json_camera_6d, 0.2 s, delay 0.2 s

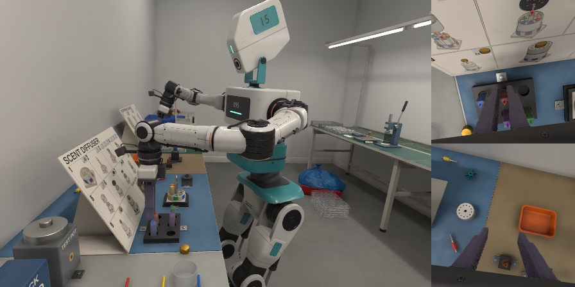R -319 -40 1251, -42 90 15, -18 -24 95, 60. L -198 215 756, -5 97 23, -11 -24 97, 16. Base. Camera 449, 5 -97 -24
{"right": {"position": [-0.319, -0.040, 1.251], "rotation": [-0.890, -0.373, -0.262, -0.180, -0.241, 0.954], "gripper": 0.060}, "left": {"position": [-0.198, 0.215, 0.756], "rotation": [-0.993, -0.021, -0.114, -0.106, -0.236, 0.966], "gripper": 0.016}, "base": [0.000, 0.000, 0.000]}

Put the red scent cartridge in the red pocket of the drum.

{"right": {"position": [-0.319, -0.040, 1.251], "rotation": [-0.890, -0.373, -0.262, -0.180, -0.241, 0.954], "gripper": 0.060}, "left": {"position": [-0.197, 0.179, 0.762], "rotation": [-0.999, -0.040, -0.034, -0.023, -0.233, 0.972], "gripper": 0.000}, "base": [0.000, 0.000, 0.000]}
